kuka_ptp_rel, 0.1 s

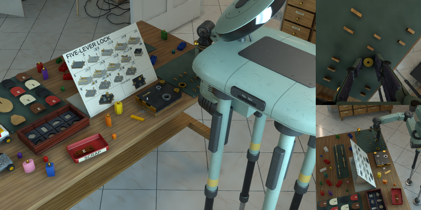R joints 101 94 -81 114 -82 96 73, 547 -307 829, 0 0 -100, -86 -51 0, 36. Torso joints 581. Base. Camera -488 1015 1960, 56 -54 -63, -70 -71 0

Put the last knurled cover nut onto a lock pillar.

; hold
